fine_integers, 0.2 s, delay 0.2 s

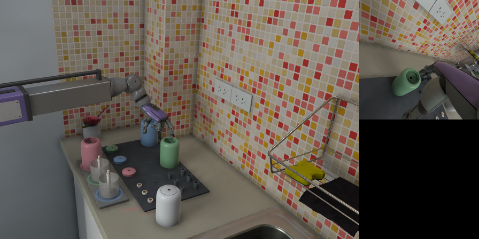R 835 -259 154, 0 0 -100, 45 -89 -1, 93, tips 15 -10 122, 24 104 119, 6 105 123, -8 31 78, -18 32 70. Base. Camera -36 -1105 746, 70 59 -40, 66 -75 5
83454,-25893,15357,-30524,-7211,48,9310,1501,-985,12200,2428,10390,11866,639,10514,12295,-829,3097,7796,-1849,3222,7039,0,0,0

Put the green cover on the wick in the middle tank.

87296,-29178,14118,-30579,-7042,-74,9281,1508,-977,12205,2423,10395,11863,632,10446,12289,-832,3088,7763,-1746,3205,7062,-14,-7,0
